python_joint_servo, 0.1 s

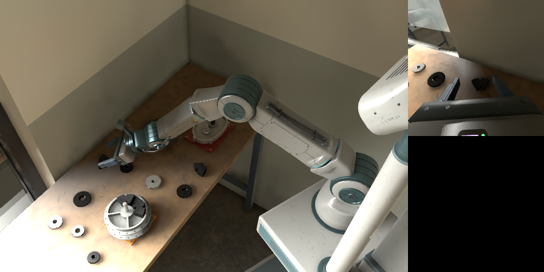R joints -38 55 0 85 141 20 29, 635 509 70, 51 67 -55, 80 -60 0, 76. Torso joints 520. Camera -252 662 1150, 55 -34 -76, -52 -85 0
arm.servo_j([-0.664, 0.958, -0.004, 1.489, 2.468, 0.356, 0.499])
arm.gripper.move(0.076)
torso.move(0.520)

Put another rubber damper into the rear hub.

arm.servo_j([-0.682, 0.980, -0.036, 1.464, 2.513, 0.360, 0.487])
